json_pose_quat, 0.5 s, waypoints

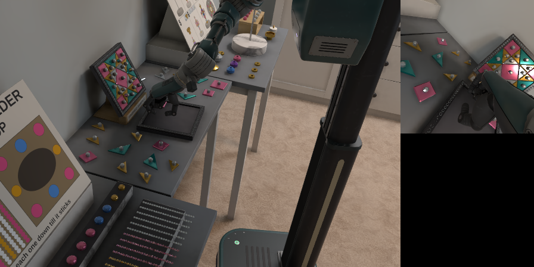R 453 -95 855, 5 1 -100, 100 2 5, 14, tips 18 27 106, 17 67 108, 6 43 74, -10 41 65, -21 39 59. Base. Camera 333 1042 1640, -1 -80 -60, -100 -5 8
{"arm": {"position": [0.453, -0.095, 0.855], "rotation": [0.014, 0.700, 0.714, 0.021], "gripper": 0.014, "thumb": [0.018, 0.027, 0.106], "index": [0.017, 0.067, 0.108], "middle": [0.006, 0.043, 0.074], "ring": [-0.010, 0.041, 0.065], "little": [-0.021, 0.039, 0.059]}, "base": [0.000, 0.000, 0.000]}

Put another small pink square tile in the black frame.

{"arm": {"position": [0.441, -0.008, 0.826], "rotation": [0.016, 0.740, 0.673, 0.019], "thumb": [0.018, 0.027, 0.107], "ring": [-0.010, 0.040, 0.066], "little": [-0.021, 0.039, 0.060]}}
